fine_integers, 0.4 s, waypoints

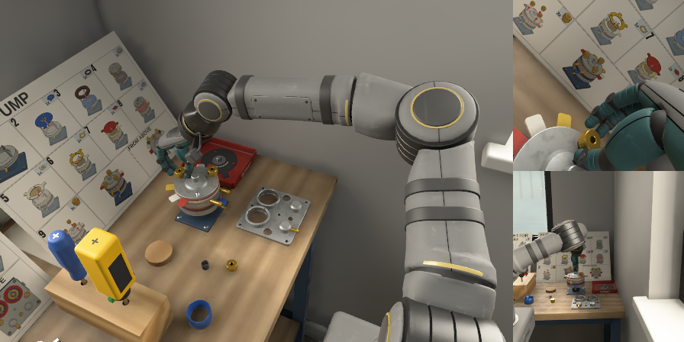R 533 -232 106, -2 -1 -100, 100 0 -2, 22, tips 13 22 105, 21 57 105, 5 57 106. Base. Camera 143 204 638, 33 -64 -69, -90 -43 -3
53323,-23188,10643,-22243,-22143,374,2200,1278,2221,10474,2053,5683,10526,507,5680,10578,0,0,0

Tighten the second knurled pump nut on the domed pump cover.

53390,-23335,10580,-9204,-30024,65,2090,1255,2191,10476,1952,5580,10526,507,5585,10483,1,-2,-1
